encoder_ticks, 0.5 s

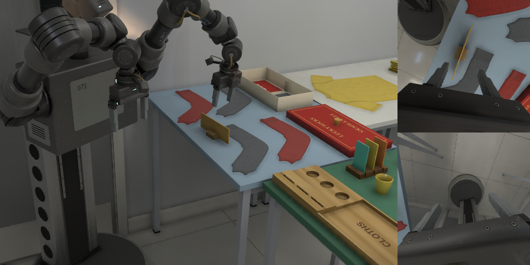R joints 133 8 -85 126 -69 40 -143, 315 -36 227, 0 0 -100, 0 -100 0, 110. L joints 142 -12 121 132 36 35 139, 324 431 155, -18 3 -98, 16 99 0, 68. Torso joints 593. Base. Camera 1282 -943 822, -55 71 -43, 78 62 3
3561,2144,1076,3485,1259,2499,422,110,3664,1915,3424,3547,2453,2449,3634,68,593,0,0,2048

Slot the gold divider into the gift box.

3561,2144,1076,3485,1258,2499,422,110,3603,1863,3433,3583,2406,2450,3534,34,593,0,0,2048
